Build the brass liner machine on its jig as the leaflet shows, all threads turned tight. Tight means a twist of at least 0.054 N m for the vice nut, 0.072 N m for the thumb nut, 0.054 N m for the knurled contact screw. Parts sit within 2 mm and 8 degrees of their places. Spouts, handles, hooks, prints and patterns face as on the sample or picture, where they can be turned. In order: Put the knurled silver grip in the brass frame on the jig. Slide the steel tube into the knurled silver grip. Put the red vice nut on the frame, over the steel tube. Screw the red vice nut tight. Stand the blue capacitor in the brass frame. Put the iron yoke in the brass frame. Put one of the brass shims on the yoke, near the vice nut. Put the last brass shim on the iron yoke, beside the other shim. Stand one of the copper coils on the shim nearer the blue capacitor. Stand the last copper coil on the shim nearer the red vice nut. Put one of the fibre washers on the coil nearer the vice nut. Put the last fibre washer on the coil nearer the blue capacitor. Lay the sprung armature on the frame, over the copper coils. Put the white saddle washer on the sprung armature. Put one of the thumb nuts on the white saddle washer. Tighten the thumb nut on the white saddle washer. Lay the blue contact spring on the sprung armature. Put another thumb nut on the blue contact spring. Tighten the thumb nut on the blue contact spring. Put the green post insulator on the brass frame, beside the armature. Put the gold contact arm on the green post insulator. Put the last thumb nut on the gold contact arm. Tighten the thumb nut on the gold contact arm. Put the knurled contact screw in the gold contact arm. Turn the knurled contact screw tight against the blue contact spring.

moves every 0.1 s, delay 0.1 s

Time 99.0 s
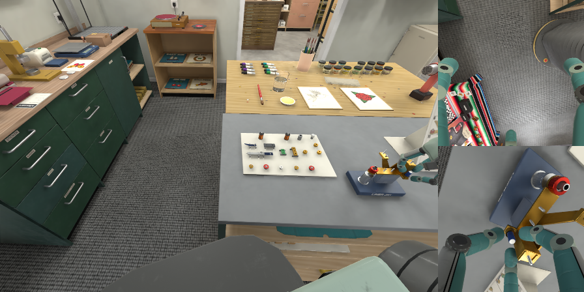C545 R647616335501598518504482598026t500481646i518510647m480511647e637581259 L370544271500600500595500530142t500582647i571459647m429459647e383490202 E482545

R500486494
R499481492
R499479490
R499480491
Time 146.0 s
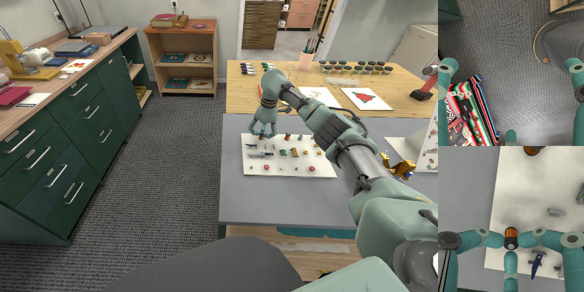C545 R547635400500600501464500407020t500482632i516509633m484509633e575579335 L370544270500600500595500530142t500582647i571459647m429459647e384490201 E482545

Rt500505500i495497500m505497500
hold
Rt500505500i495497500m505497500
Rt500500499i498499498m502499498
Rt500502497i496498496m504498496
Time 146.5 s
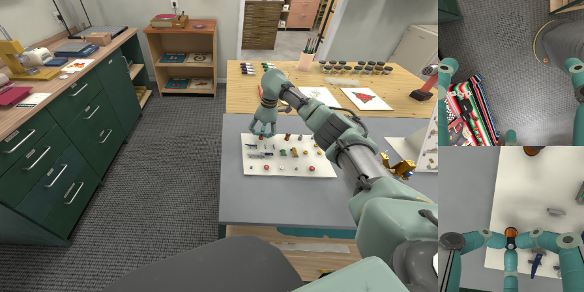C545 R547635400500600501464500407013t500485633i512507634m487507634e575579335 L370544270500600500595500530142t500582647i571459647m429459647e384490201 E482545

Rt500503497i495497496m505497496
Rt500504497i495497496m506497496
Rt500505497i494497496
Rm507497496
Ri494496496
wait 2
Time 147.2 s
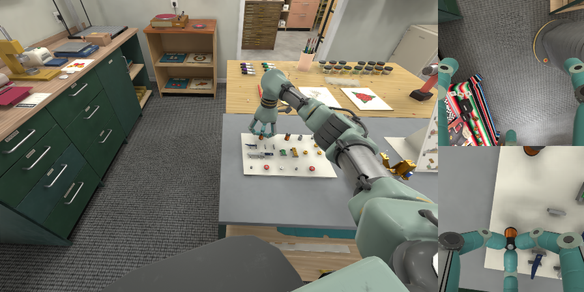C545 R547635400500600501464500407013t500485632i513507633m487507633e575579335 L370544270500600500595500530142t500582647i571459647m429459647e384490201 E482545

R501493498
R501482498
R507470493
R516462484
R528462472
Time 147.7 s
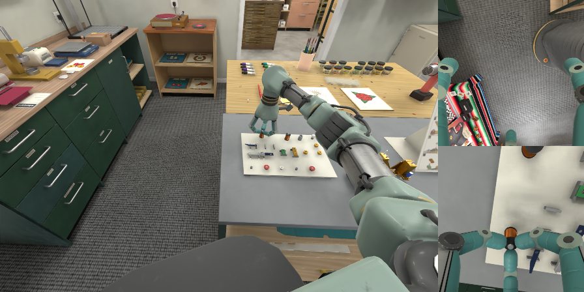C545 R547631399500600501465500406013t500485632i513507633m487507633e577577335 L370544270500600500595500530142t500582647i571459647m429459647e384490201 E482545

R538468463500501500500
R543473458
R545477457499501500500
R545477457499501500500
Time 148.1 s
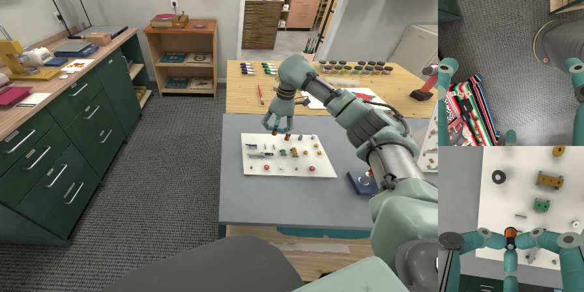C545 R560618387500600502464501407013t500485632i513507633m487507633e599571325 L370544270500600500595500530142t500582647i571459647m429459647e384490201 E482545

R545477457
R544477456499501500500
R544477456
R545477457499502501500
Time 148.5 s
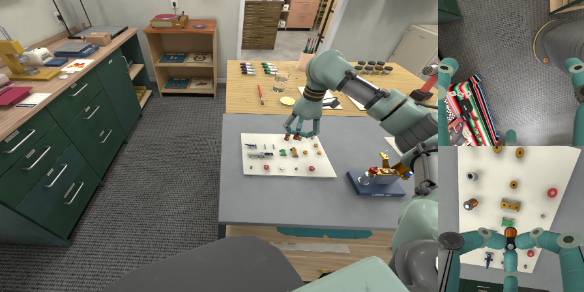C545 R573612374500600501463501407013t500485632i513507633m487507633e612566316 L370544271500600500595500530142t500582647i571459647m429459647e384490201 E482545

R547478459
R549481462
R552485466
R555488469500501500500
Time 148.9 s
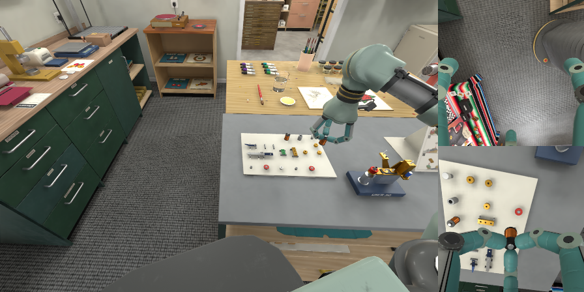C545 R591604359499600501461500408013t500485632i513507633m487507633e628558297 L370544271500600500595500530142t500582647i571459647m429459647e384490202 E482545

R557490470
R557490470
R557490471499501499500
R557489471
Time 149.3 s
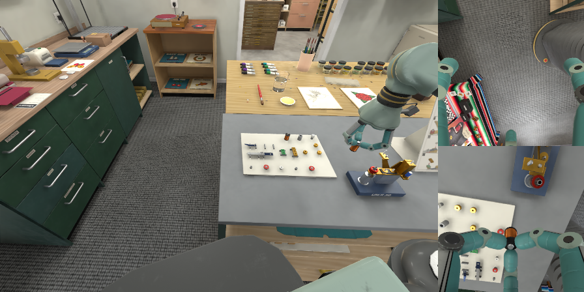C545 R611601348499600501460501408013t500485632i513507633m487507633e636552280 L370544271500600500595500530142t500582647i571459647m429459647e384490202 E482545

R557490471499502500500
R556494473
R555501477
R543513488501501499500
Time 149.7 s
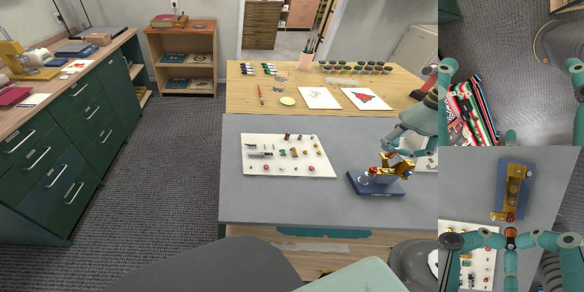C545 R628598340499600500459499409013t500485632i513507633m487507633e638548271 L370544271500600500595500530142t500582647i571459647m429459647e383490202 E482545

R527526501
R510531510
R502528511
R499517507
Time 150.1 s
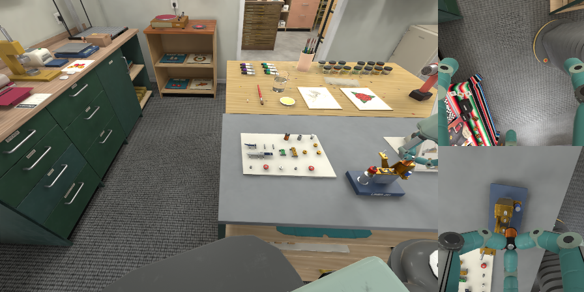C545 R640607339500600500458500409013t500485632i513507633m487507633e638548269 L370544271500600500595500530142t500582647i571459647m429459647e383490202 E482545

R499507502
hold
hold
hold
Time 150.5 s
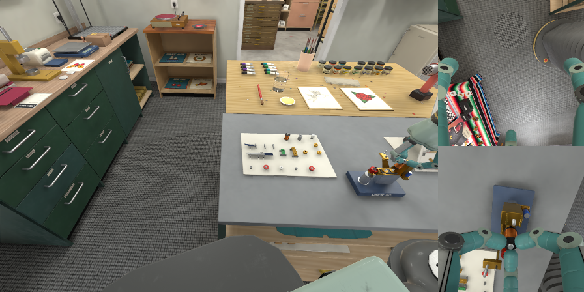C545 R640611340500600500458500409013t500485632i513507633m487507633e638549270 L370544271500600500595500530142t500582647i571459647m429459647e383490202 E482545

hold
hold
hold
R498498500
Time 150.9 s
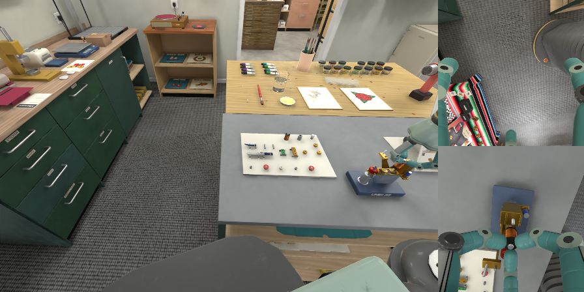C545 R640611340500600501458500409013t500485632i513507633m487507633e638549270 L370544271500600500595500530142t500582647i571459647m429459647e383490202 E482545

hold
hold
hold
R499499499
R499501499m506496496
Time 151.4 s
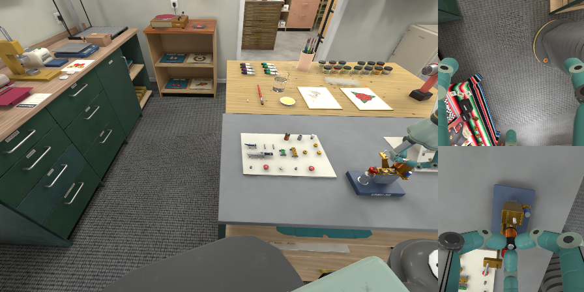C545 R639611341500600501458500409013t500485632i513507633m487507633e638549270 L370544271500600500595500530142t500582647i571459647m429459647e383490202 E482545

R499504499500500501500
R499505499
R499506499
R499505499499500500500
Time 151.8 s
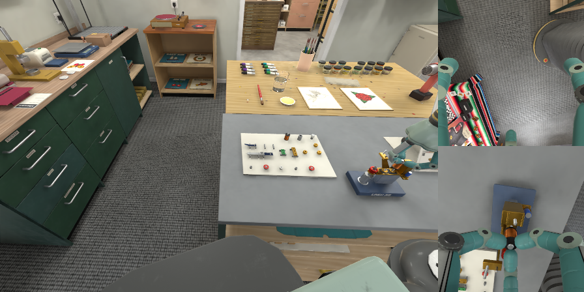C545 R639612341499600500458500409013t500485632i512507633m487507633e638549270 L370544271500600500595500530142t500582647i571459647m429459647e383490202 E482545

R499506498i495495496
R499505499
R500498499
hold
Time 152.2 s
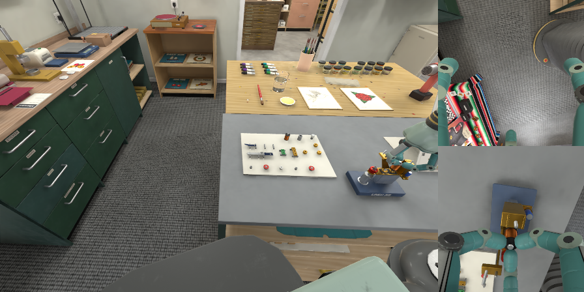C545 R639614341499600500458499409013t500485632i513507632m487507633e638549271 L370544271500600500595500530142t500582647i571459647m429459647e384490202 E482545

R501498499
hold
hold
hold
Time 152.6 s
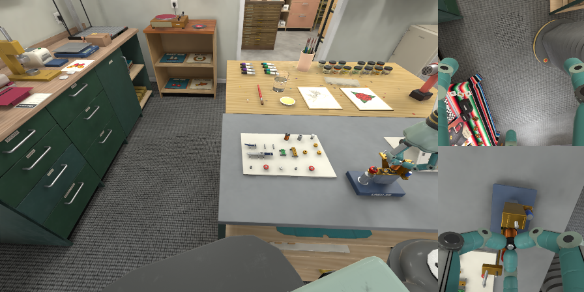C545 R639614341499600499458499409013t500485632i513506632m487507633e638549271 L370544271500600500595500530142t500582647i571459647m429459647e383490202 E482545

hold
R500499498501500501500i494497497
R500501498
R500503498501500502500
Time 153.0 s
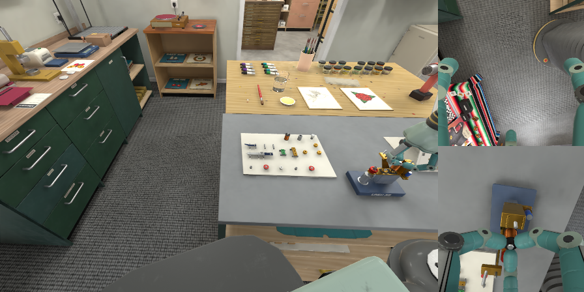C545 R639614341498600500458499409013t500485632i513506633m487507633e638549270 L370544271500600500595500530142t500582647i571459647m429459647e383490202 E482545

R500504498501500501500
R500503498
hold
R499500499
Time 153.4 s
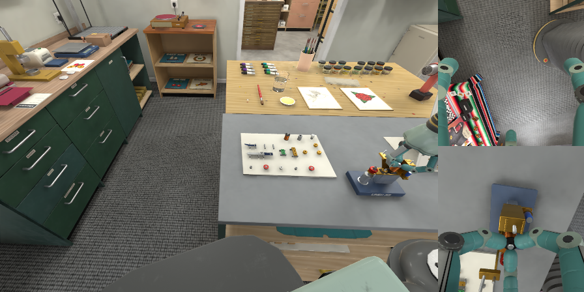C545 R639616341497600501458500409013t500485632i513506633m487507633e638549270 L370544271500600500595500530142t500582647i571459647m429459647e383490202 E482545

hold
hold
hold
Ri495498497
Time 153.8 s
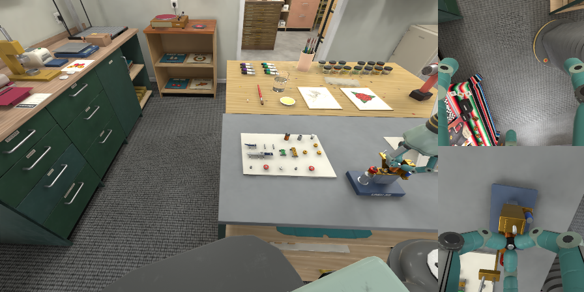C545 R639616341497600501458500409013t500485632i513506633m487507633e638549270 L370544271500600500595500530142t500582647i571459647m429459647e383490202 E482545

Rt500503498i497499498m503498498
Rt500499500i501500500m499500500
Rt500498500i502501500m498501500
Rt500497500
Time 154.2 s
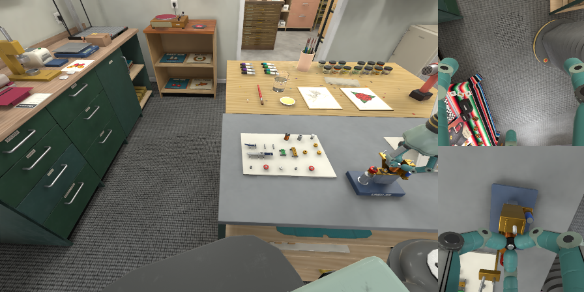C545 R639616341497600501458500409014t500484632i513506633m487507633e638549270 L370544271500600500595500530142t500582647i571459647m429459647e383490202 E482545

Rt500498500i502502500m497502500
Rm499501500
R500494498
R500489498m500501500
R500483499
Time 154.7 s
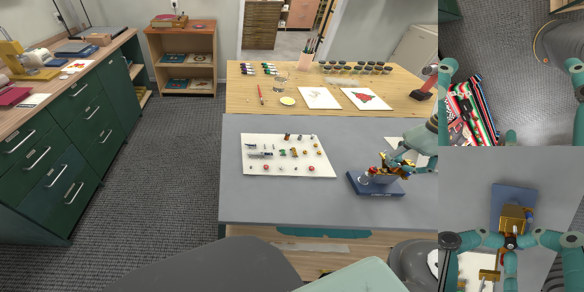C545 R639616341497600501458500409019t500482632i515508633m485508633e638549270 L370544271500600500595500530142t500582647i571459647m429459647e383490202 E482545

R499479499
R499479499
R499482498
R499488498
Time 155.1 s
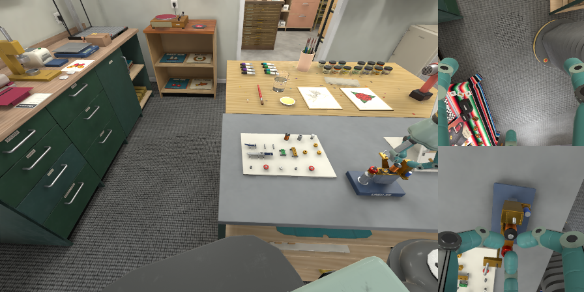C545 R639609341497600501458500409019t500482632i515508633m485509633e638548270 L370544271500600500595500530142t500582647i571459647m429459647e383490202 E482545

hold
R500497499
hold
hold
R499497499i500501500
